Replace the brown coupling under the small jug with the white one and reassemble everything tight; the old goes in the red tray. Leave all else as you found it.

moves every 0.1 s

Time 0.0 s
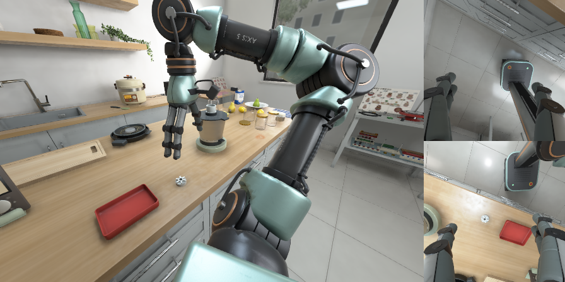C529 R482544330500600500466500406126t500425646i512574647m488574647e558510324 L408574171500600500534500594126t500575645i512426647m488426647e467502119 E430529

R501499500 L501499500
hold
R501496499e500497500 L500496500e500497499
R500492499e500493500 L500493499e499494499
R500489499e500489500 L501489499e499490499
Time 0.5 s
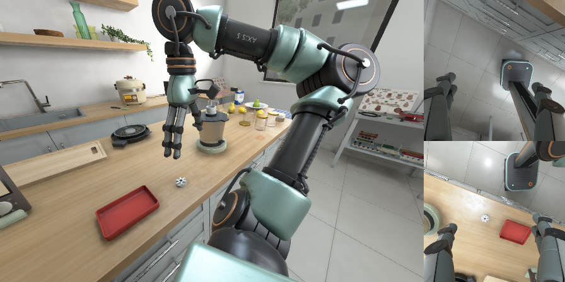C529 R482544330500600500466500406126t500425646i512574647m488574647e558510324 L408574171500600500534500594126t500575645i512426647m488426647e467502119 E430529

R501487499e500487501 L501487499e500487500
R501483500e500484501 L501483500e500483500
R501480500e500481500 L501480500e500480500
R501477500e500478499 L501477500e501478501
R501475499e500476496 L500475500e502477502
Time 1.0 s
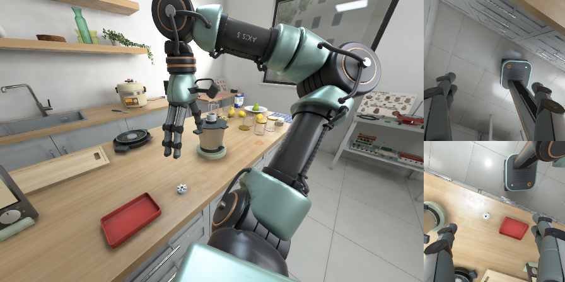C529 R482544330500600500466500406126t500425646i512574647m488574647e558511323 L408573171500600500534500594126t500575645i512426647m488426647e467503119 E430529

R500473499e499475495 L500473499e503476503
R500476500e500477498 L501476499e501478501
R501478500e500479500 L501478500e501479500
R501479500e500480500 L501479500e500479500
R501478500e500479499 L500478500e500478501
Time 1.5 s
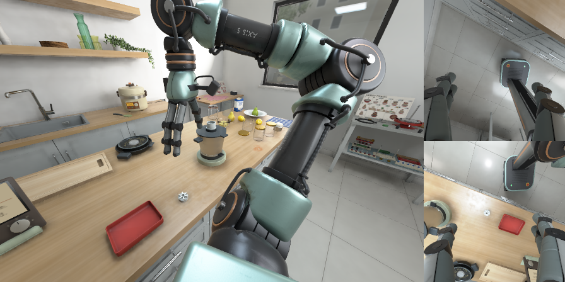C529 R482543330500600500466500406126t500425646i512574647m488574647e558508322 L408572171500600500534500594126t500575645i512426647m488426647e468501120 E430529

R501480500e500481501 L500480500e499480499
R501479499e500479500 L501479500e500479500
R500480499e500480501 L501480500e499480499
R501478499e500479500 L501478499e500479500
R501479500e500480501 L501479499e499480499
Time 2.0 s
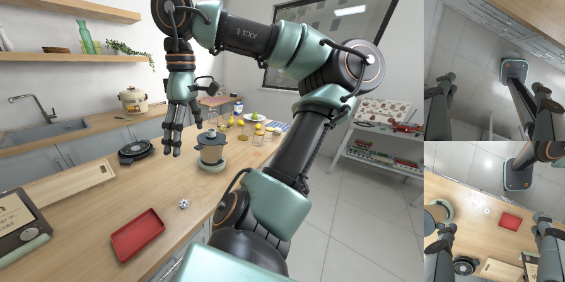C529 R483543330500600500466500406126t500425646i512574647m488574647e558510322 L408572171500600500534500594126t500575645i512426647m488426647e468502120 E430529

R501478500e500479500 L500478500e500479500
R501479500e500479500 L501479500e500479500
R500479500e500479500 L501479500e500479500
R500478499e500478499 L501478499e500479500
R501478499e500478499 L500478499e500479500
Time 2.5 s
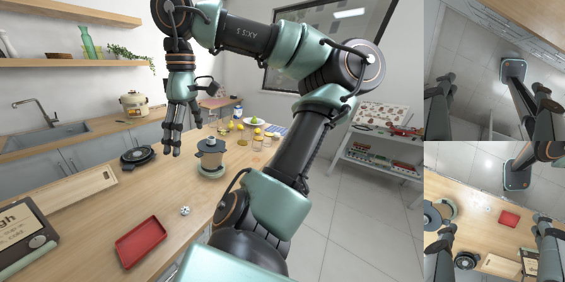C529 R482543330500600500466500406126t500425646i512574647m488574647e557508322 L408572171500600500534500594126t500575645i512426647m488426647e468501120 E430529

R501478499e500480500 L500478499e500479500
R501479500e500480501 L501479500e500479500
R501479500e500480501 L501479500e500479499
R501480500e500481502 L501480500e499480499
R501478500e500479500 L501478500e500479500
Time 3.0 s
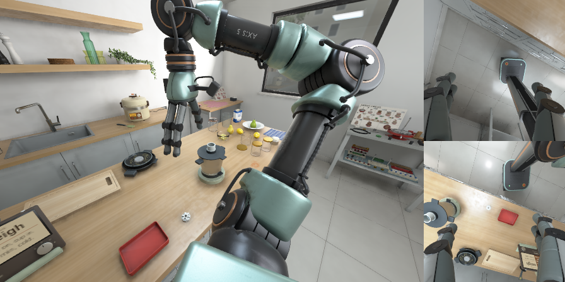C529 R482543330500600500466500406126t500425646i512574647m488574647e558509322 L408572171500600500534500594126t500575645i512426647m488426647e468501120 E430529

R501478499e500479500 L501478500e500479500
R501477499e500478499 L501478499e500479500
R501479499e500479500 L501479499e499480499
R501478500e500479500 L500478499e500479500
R501480500e500481501 L500480500e500480500
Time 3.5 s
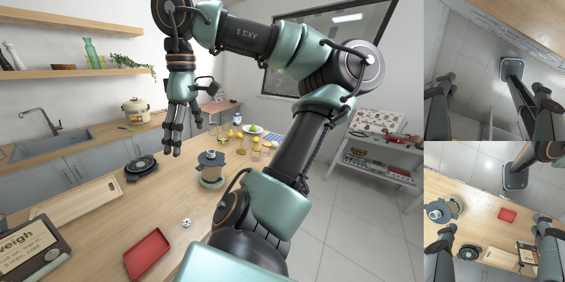C529 R483543330500600500466500406126t500425646i512574647m488574647e558510322 L408572171500600500534500594126t500575645i512426647m488426647e468502120 E430529

R500479500e500480500 L501479500e500479500
R500479499e500479500 L501479500e500479500
R501479499e500480500 L501479500e500480500
R501478499e500479500 L501478499e500479500
R501478500e500479500 L501478499e500479500
